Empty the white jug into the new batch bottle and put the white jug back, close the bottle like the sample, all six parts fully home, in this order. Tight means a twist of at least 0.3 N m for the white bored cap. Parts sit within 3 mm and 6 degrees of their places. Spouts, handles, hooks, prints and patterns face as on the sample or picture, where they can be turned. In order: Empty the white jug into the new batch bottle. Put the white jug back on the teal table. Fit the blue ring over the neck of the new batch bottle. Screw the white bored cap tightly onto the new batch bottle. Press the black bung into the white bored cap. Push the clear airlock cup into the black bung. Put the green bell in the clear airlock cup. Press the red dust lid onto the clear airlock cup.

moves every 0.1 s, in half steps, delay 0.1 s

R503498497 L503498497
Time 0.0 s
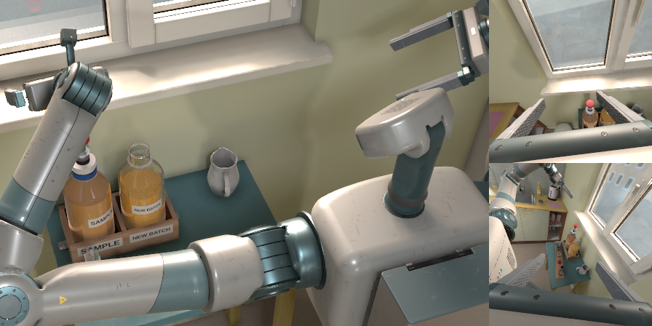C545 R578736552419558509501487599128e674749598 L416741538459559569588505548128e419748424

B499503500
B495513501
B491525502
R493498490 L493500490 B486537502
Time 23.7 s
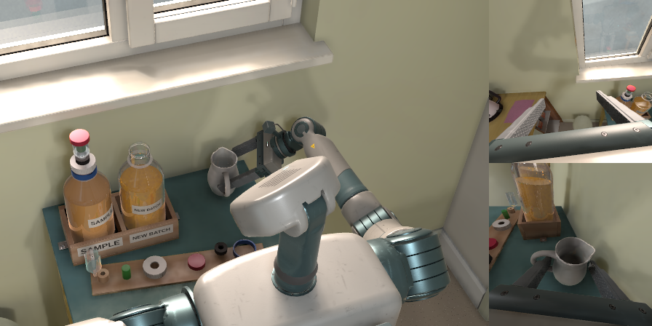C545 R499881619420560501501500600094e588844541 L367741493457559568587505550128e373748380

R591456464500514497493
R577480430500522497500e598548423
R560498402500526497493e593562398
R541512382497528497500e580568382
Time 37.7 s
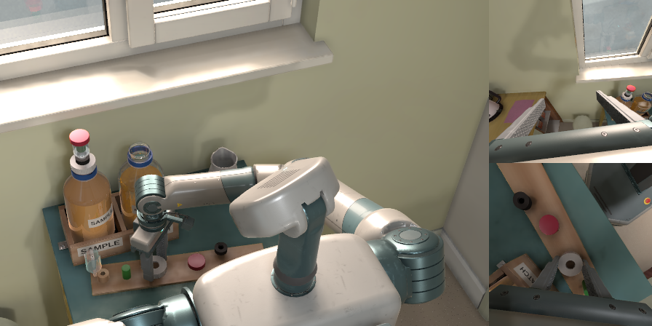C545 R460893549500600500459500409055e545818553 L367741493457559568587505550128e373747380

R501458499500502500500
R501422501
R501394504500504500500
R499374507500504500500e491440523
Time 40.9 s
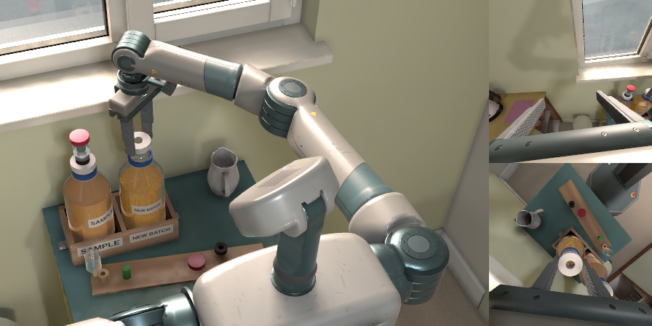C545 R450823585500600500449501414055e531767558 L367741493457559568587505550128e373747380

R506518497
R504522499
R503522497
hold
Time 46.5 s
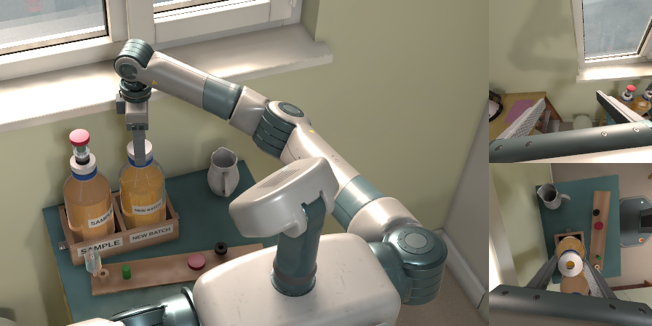C545 R450829585500600500516500401066e529782557 L367741493457559568587505550128e373747380

R503496497500366500500
R501498499500362500500
R501498499501360499500
R503498500500358500500
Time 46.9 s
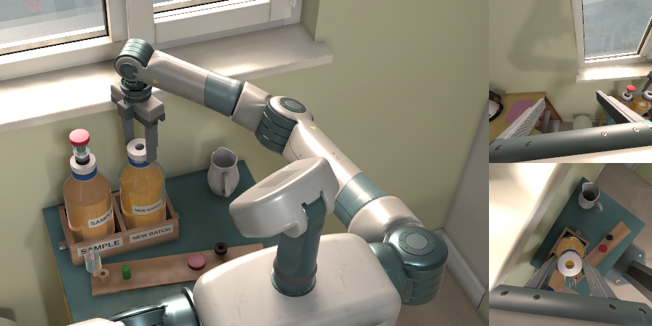C545 R451829585500600500579500438066e530779558 L367741493457559568587505550128e373747380

R503498500500358500500e497492497
R503498500500360500500
R504498499500360500500
R501498499500360500500
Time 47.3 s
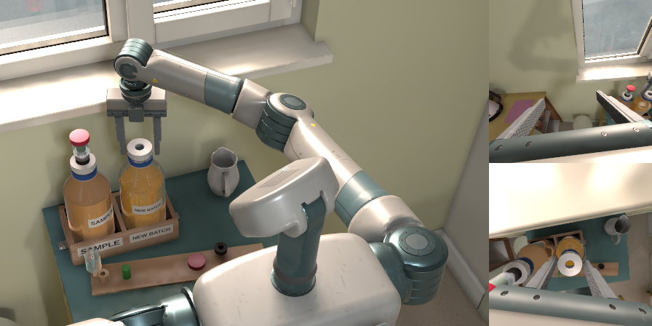C545 R450829585500600500599500514066e530777558 L367741493457559568587505550128e373747380

R501496499500358500500
R501498499501358501500
R501496499501360501500
R504498499500360500500
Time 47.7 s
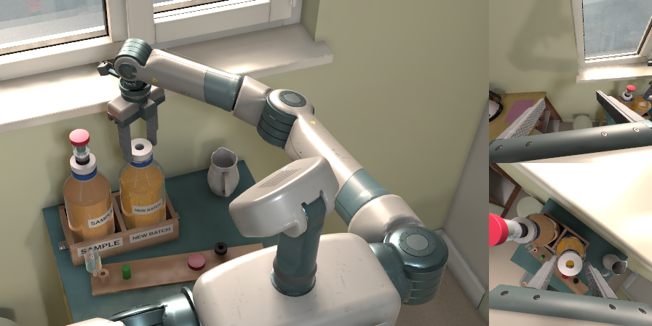C545 R450829585500600501558500581066e530775558 L367741493457559568587505550128e373747380

R504498499500360500500
R503498497500358500500
R503498497500358500500
R503496497500360500500e492496497
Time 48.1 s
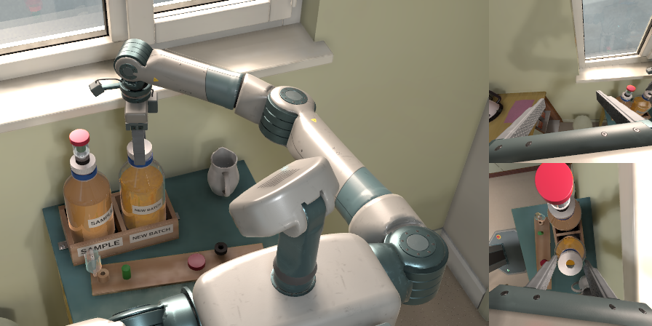C545 R450829585500600500482499598066e531773559 L367741493457559568587505550128e373747380

R503498497500368500500
R503498497500404500500
R503498497500446500500
hold
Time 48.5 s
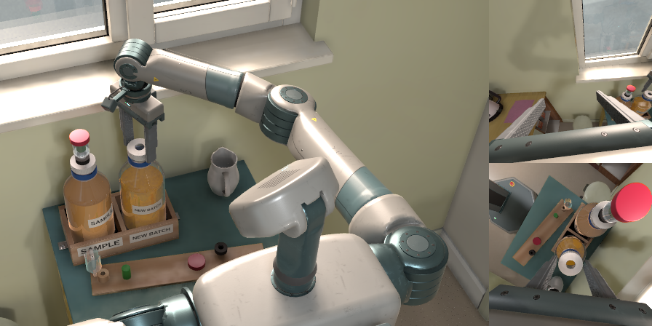C545 R450829585500600500425500566066e531772559 L367741493457559568587505550128e374747380

hold
hold
R503498500500500500479
hold
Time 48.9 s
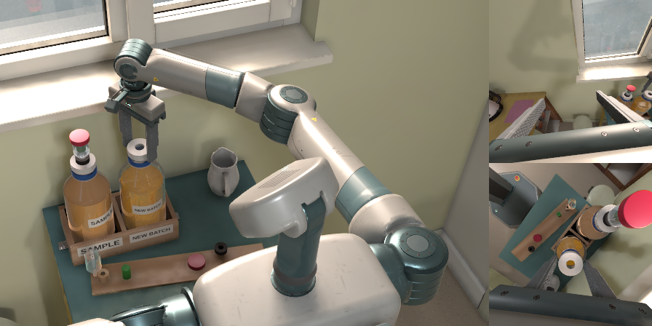C545 R450829585500600500421500562065e531772559 L367741493457559568587505550128e374747380

hold
hold
R504500499500502500500
R504504499500516500500
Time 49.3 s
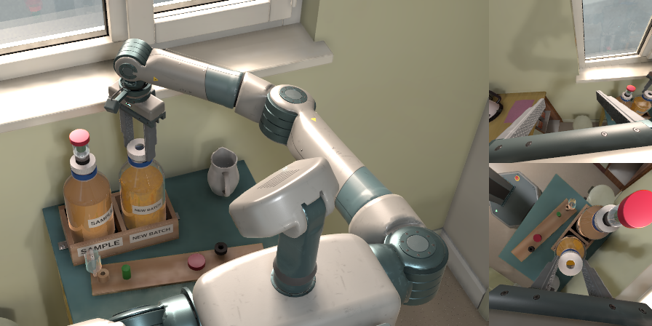C545 R450829585500600500421500562056e531772559 L367741493457559568587505550128e374747379

R504510499500536500500
R503512500500570500500
R503514500500600500500
R503514500500622500500
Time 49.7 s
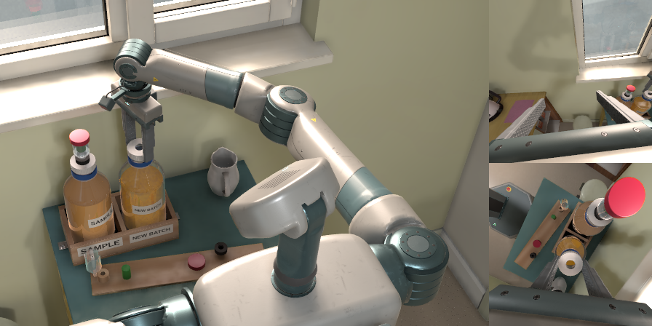C545 R450829585500600500439500579056e531772559 L367741493457559568587505550128e373747380

R503514500500632500500
R504516501500636500500e496522496
R506516500500636500500e499528496
R506516500500638500500e496528496
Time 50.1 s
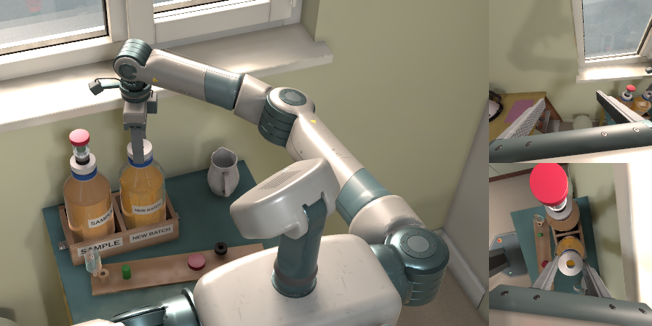C545 R450829585500600500507500600056e531773558 L367741493457559568587505550128e373747380

R506518500500638500500e497520497
R506518500500638500500e497518497
R506518500500636500500e499522496
R506520500500636500500
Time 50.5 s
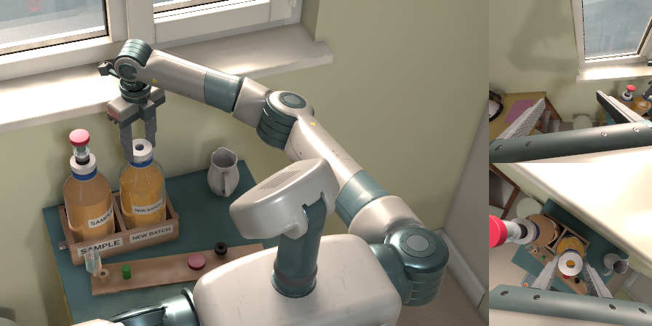C545 R450829585500600500575500566056e530776558 L367741493457559568587505550128e373747380

R506520500500638500500
R506520500500638500500
R506522500501638501500
R506522500501636501500
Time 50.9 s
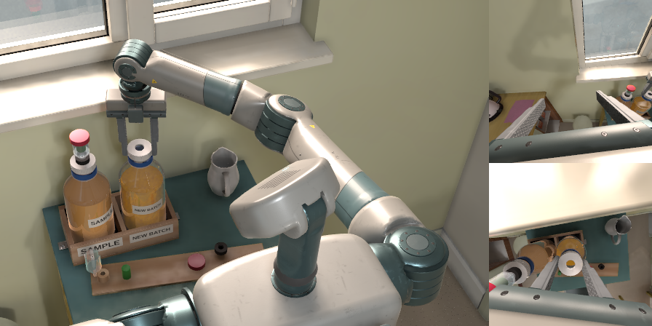C545 R450829585500600500600500495056e530777558 L367741493457559568587505550128e373747380

R506524500501632501500
R506528500500610500500
R506532500500582500500
R506534500501562501500
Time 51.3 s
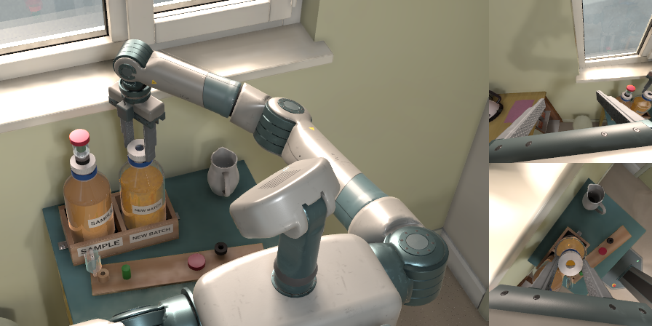C545 R450829585500600500574500433056e529779557 L367741493457559568587505550128e373747380

R506538500501552501500
R506538500501548501500
R506538500500548500500
R506538500500548500500
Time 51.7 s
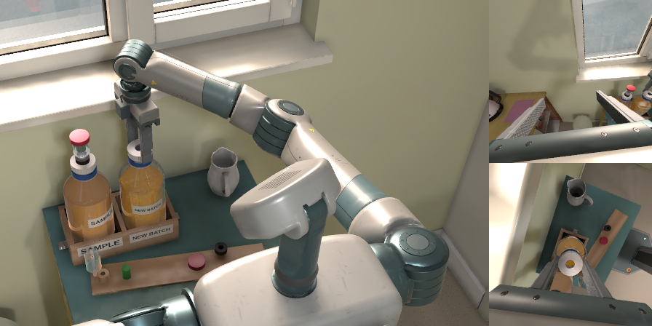C545 R450829585500600500551500414056e529780557 L367741493457559568587505550128e373747380

R507538499501548501500
R507538499501548501500
R506538500500546500500e504536496
R504538499500540500500
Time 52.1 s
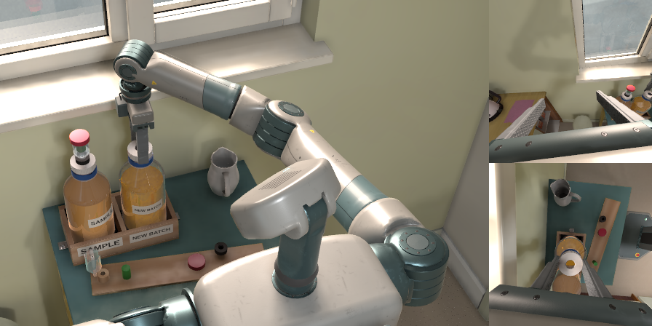C545 R451829585500600500528500404056e529781557 L367741493457559568587505550128e373747380

R501500501500498500500
hold
hold
hold
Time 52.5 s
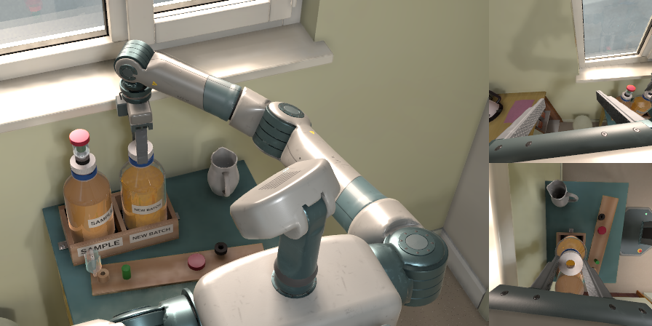C545 R450829585500600501525501403056e529782557 L367741493457559568587505550128e374747380

hold
R504500499500498500515
hold
R503498497
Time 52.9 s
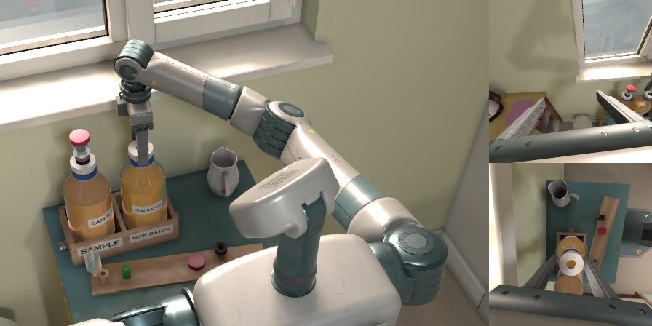C545 R450830585500600501527501404071e529782557 L367741493457559568587505550128e374747379

R503486497499498501500
R504468496499496501500
R511450494501482507500e518474513
R521440490506466511497e549468527
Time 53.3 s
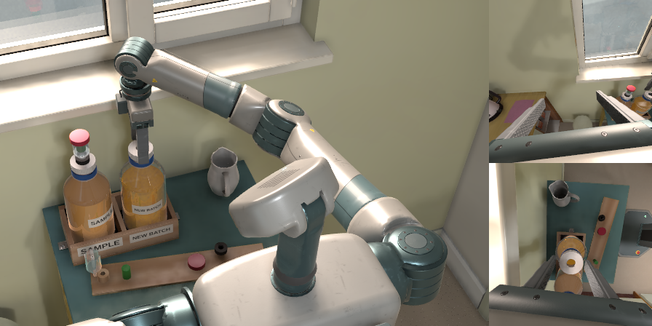C545 R450827585499600500528500404071e529781557 L367741493457559568587505550128e374747379

R544448482510446518500e596466549
R570464471513434521500e631484556
R592490460515422524495
R607518452520414523500
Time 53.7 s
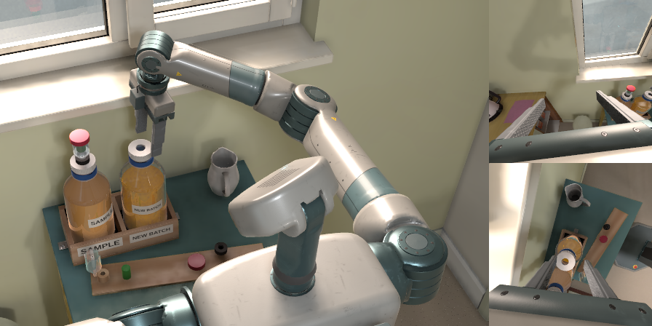C545 R457819582489599505555510417063e543776564 L367741493457559568587505550128e373747380

R608544450525408523496
R605564450531406523500
R599578453538406522495
R592588454542406520500
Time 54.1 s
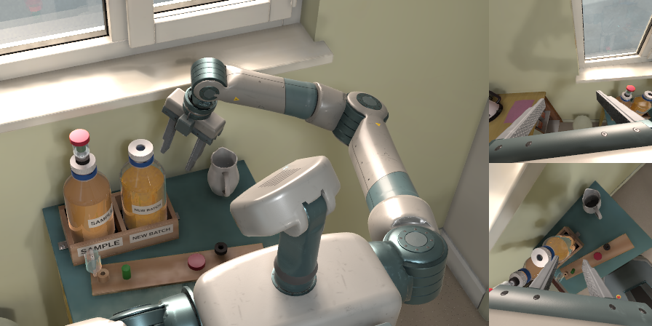C545 R474826575472595510585530457054e571785570 L367741493457559568587505550128e373748380

R585594458546410519495
R580600461552412516500
R574606464556414515500
R568610467561418513500e641560446
